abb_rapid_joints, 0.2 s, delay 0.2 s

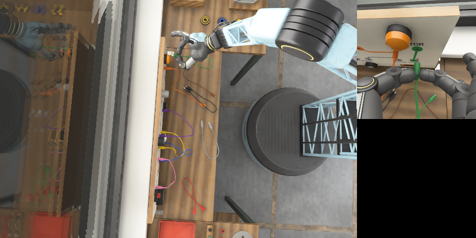R joints 17 64 -14 103 -50 -41 129, 796 -272 186, 69 9 -72, -1 -99 -13, 4, tips 0 -14 158, 30 95 176, 0 14 161, -30 94 177. Torso joints 806. Base. Camera 793 118 1467, 0 -9 -100, -100 -3 1
MoveAbsJ [17.3,63.5,-13.9,103.0,-49.9,-41.3,128.6], vmax, fine, tool0;
g_MoveTo 3.9;
Set_thumb [0.0,-13.7,157.8];
Set_index [30.3,94.5,175.9];
Set_middle [0.0,13.5,161.4];
Set_ring [-30.3,94.2,176.5];
Set_torso [805.7];
Set_base [0.0,0.0,0.0];

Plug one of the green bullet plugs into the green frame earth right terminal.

MoveAbsJ [17.8,64.7,-12.2,98.7,-54.6,-36.7,133.7], vmax, fine, tool0;
g_MoveTo 0.0;
Set_thumb [0.0,3.3,145.8];
Set_index [30.3,93.5,176.9];
Set_middle [0.0,-14.5,141.4];
Set_ring [-30.3,93.6,177.0];
